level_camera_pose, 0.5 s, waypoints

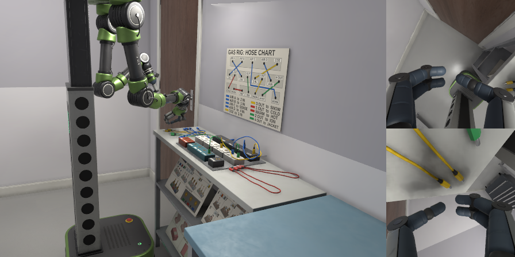R -139 435 1861, -59 77 24, -65 -28 -71, 16, tips 0 -17 129, 12 16 131, -12 16 130. L -281 274 2030, -5 94 34, 79 24 -56, 17, tips 0 17 129, 12 -16 131, -12 -16 131. Base. Camera 1334, 1 24 97, 100 -3 0
R465609715441577524435472429016t500500500i500500500m500500500 L430569757495594534579524444017t500500500i500500500m500500500 B500500500

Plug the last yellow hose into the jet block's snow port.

R466618715441578522437473427017i500500499
